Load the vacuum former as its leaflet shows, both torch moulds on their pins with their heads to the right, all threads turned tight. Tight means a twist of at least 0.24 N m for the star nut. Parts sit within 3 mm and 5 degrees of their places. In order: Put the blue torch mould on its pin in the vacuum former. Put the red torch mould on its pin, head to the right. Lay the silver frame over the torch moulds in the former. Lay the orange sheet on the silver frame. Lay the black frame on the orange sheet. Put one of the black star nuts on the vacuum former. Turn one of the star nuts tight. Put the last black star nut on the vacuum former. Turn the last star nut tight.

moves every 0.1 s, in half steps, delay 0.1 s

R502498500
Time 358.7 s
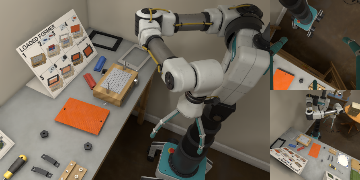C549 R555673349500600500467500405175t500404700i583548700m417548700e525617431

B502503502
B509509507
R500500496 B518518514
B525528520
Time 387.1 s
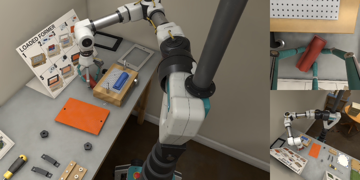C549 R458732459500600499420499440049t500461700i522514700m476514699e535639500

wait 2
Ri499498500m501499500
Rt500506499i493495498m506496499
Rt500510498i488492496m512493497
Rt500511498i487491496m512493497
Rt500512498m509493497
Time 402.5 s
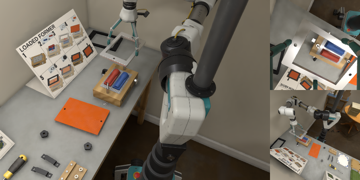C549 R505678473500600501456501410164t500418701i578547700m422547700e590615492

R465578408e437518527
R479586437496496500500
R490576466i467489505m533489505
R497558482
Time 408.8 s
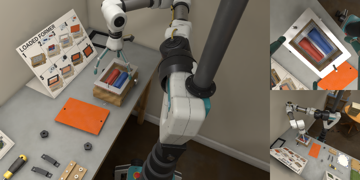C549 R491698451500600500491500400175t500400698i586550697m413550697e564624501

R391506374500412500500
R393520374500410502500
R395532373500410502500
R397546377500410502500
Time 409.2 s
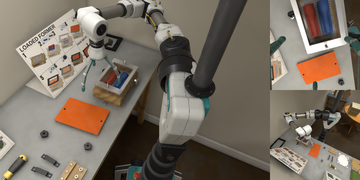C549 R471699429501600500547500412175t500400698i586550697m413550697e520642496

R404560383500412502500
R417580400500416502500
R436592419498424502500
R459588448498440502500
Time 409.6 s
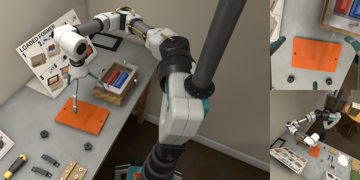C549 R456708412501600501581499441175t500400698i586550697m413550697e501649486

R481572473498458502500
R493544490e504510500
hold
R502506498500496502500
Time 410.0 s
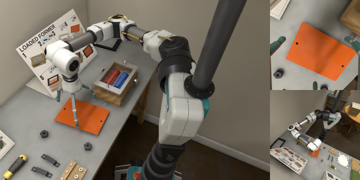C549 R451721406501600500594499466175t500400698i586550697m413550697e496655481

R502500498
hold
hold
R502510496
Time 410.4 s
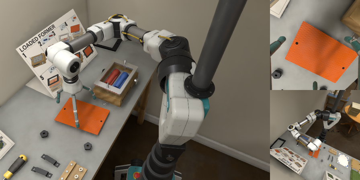C549 R451722406500600500595500468175t500400698i586550697m413550697e497655481

R504522494
R504536492500500502500
R504540492
R504536492
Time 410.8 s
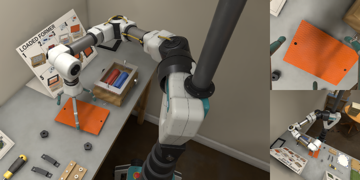C549 R451727405500600500595500468175t500400698i586550697m413550697e497657481

R504530494
R504516496500498500500
hold
R502500498
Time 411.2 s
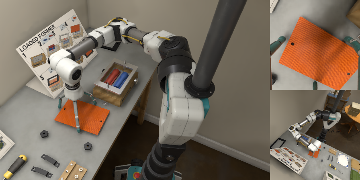C549 R451730404500600500595500468175t500400698i586550697m413550697e497659480

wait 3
Rt500503501i498499501m502498501
Rt500508502i493496502m507495502
Rt500511502i490494502m510494502
Rt500507501i493496501m507496501
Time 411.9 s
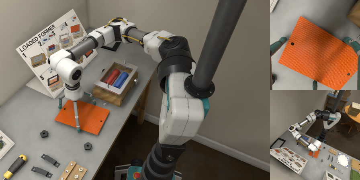C549 R451731404500600500595500469175t500406699i582548699m418547699e497659480

Ri499499500m501500500
Rt500504502i493496503m507496503
Rt500509503i487492505m514493505
Rt500512503i481490505m519489505
Rm518491504
Ri481493504
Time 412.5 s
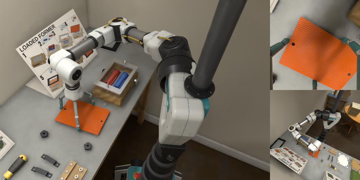C549 R451731404500600500595500468167t500412701i579544700m421544700e497659480

Ri482494504m518495504
Rt500507502i482495504
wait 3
Ri481496504m519496504
R502500498
hold
Rt500505501
hold
hold
R502486498m519496504
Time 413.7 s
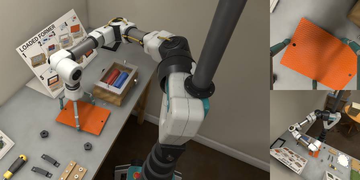C549 R451731404499600500595501469165t500414701i579545700m421544700e497659480

R502470498500502500500t500504501i480496504
R502446498500508500500m520497504
R504422500500516500500
R510398507500534500500
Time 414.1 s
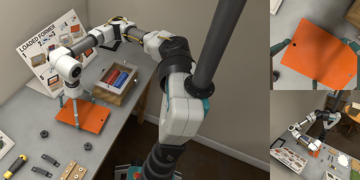C549 R451724404499600500594500465166t500414701i579545700m421545700e497656481

R517382517500550500500t500503501
R528376533500562500500
R541380546500568500500
R555394563500570498500
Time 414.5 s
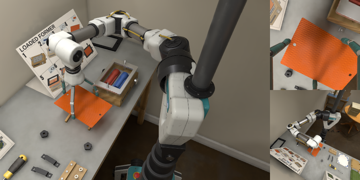C549 R455705409499600500578501437166t500414701i579545700m421545700e499649485

R568410576500572498500
R579432588502572498500
R585448596502570498500
R591466599502570498500
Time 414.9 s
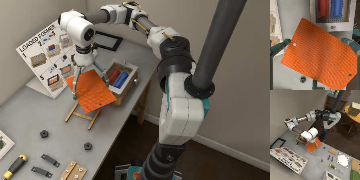C549 R465693421499600500550501414166t500414701i579545700m421545700e510643492

R594478601500570498500t500502500m520496504
R594490601500572498500
R594498601500572498500
R593508599500570500500
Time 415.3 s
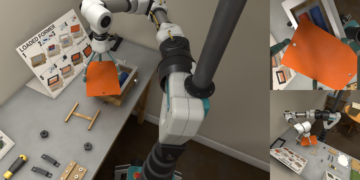C549 R482690441500600500506500400166t500414701i579545700m422545700e545632502

R591518593500568500500e693424484
R583526584502562500500
R568534568500554498500i479496504
R547536548500540498500
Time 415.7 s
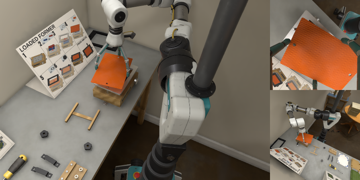C549 R496694456500600501470500405166t500414701i579545700m421545700e573621499

R530534528500526500500
R515522513502514500500
R508510504
hold
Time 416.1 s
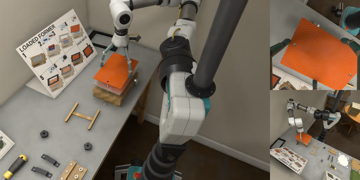C549 R500699460500600501459501409166t500414701i579545700m421545700e579618497

R502498498500500500500
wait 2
R500498498
hold
R500502498
R500504498
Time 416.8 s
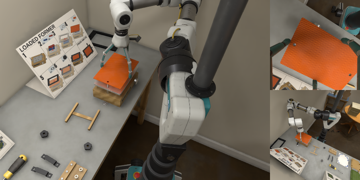C549 R500699460500600501459501409166t500414701i579545700m421545700e579618497

R500508496
R500510496
R502510496
R502510498
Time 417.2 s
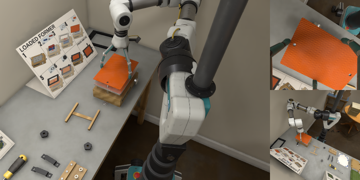C549 R499701460500600501459501409166t500414701i579545700m421545700e579618497

R502510498
R502510498
R502512496
R502512496
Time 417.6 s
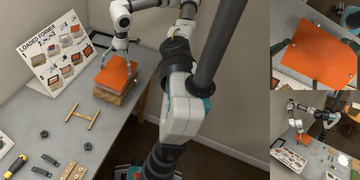C549 R499703460500600501459501409166t500414701i579545700m421545700e579618497

R500510496
R500510498
R500510498
R502510498
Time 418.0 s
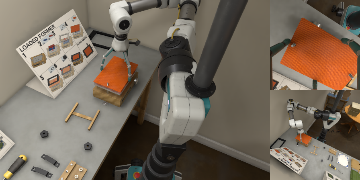C549 R499706460500600501459501409166t500414701i579545700m421545700e578618497

R502510498
R502510496
R502510496
hold
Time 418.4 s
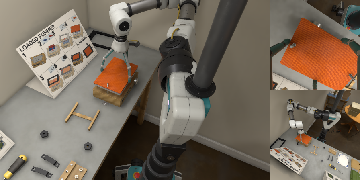C549 R499708460500600501459501409166t500414700i579546700m422545700e578618497

R502496498
hold
R500496498
hold
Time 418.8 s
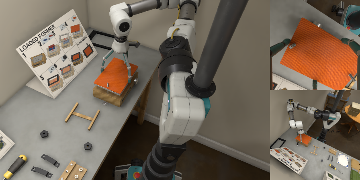C549 R500708460500600500459501409166t500413700i579546699m422545700e578618497

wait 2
Rt500502501i481495505m518496504
Rt500501500i492498502m508498502
Rt500499500i500501500m499500500
Ri501501500m499501500
Rt500498500i501501500m499501500
Rt500497500i501501500m499501500
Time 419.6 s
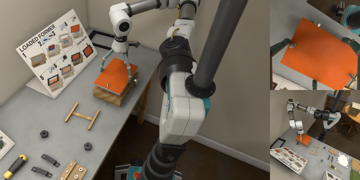C549 R499708460500600501459501409170t500412700i582547699m420545700e578618497

Rt500496500i502502500m497502500
Rt500490498i506504498m493504498
Rt500491497i505503498m495504498
Ri503501499
hold
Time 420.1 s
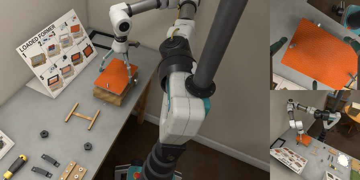C549 R499708460500600501459501409175t500402699i587550698m414549698e578618497

Rt500499500
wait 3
R498478508
R493460524
R483450559
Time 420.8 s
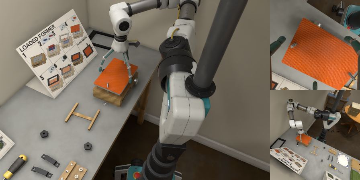C549 R499706461500600501459501409175t500400698i587550698m413550698e578618497

R475454593
R467468624500504500500
R464480642500510500500e504502500
R462492648500532502500e490512505
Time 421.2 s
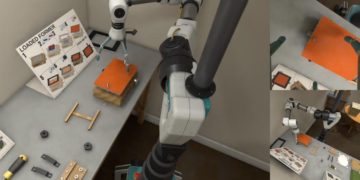C549 R494700477500600500458500409175t500400698i587550698m413550698e580616496

R462500652502554502500
R462506652502570502500
R464510652502578500500
R464514652502580500500
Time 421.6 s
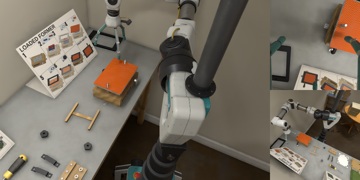C549 R488700502500600499433499426175t500400698i587550698m413550698e577618497

R466516652502582500500
R466520652504582500500
R466522652504582502500
R466530650504582502500
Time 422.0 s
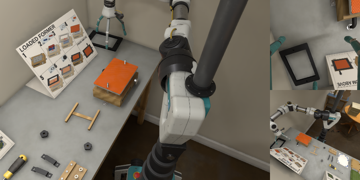C549 R481703528500600499407500464175t500400698i587550698m413550698e568622500

R469540640504582502500
R479566601504578500500
R489590557504570500500
R497590522504554500500
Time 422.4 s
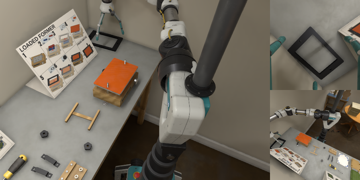C549 R476714551500600499401500514175t500400698i587550698m413550698e551631502

R500572504504538502500
R502542498
R504518496502510502500
hold
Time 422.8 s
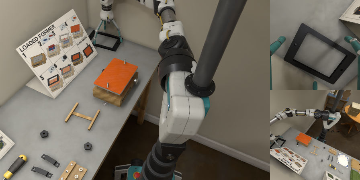C549 R476724552500600500405500530175t500400698i587550698m413550698e550633502

R502498498
hold
hold
R502508500
R504518502
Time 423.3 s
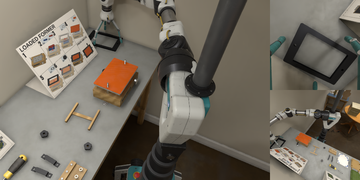C549 R476724552500600501405499531175t500400698i587550698m413550698e550633502

R504528506
R504530506
R504528506498500500500
R504524504
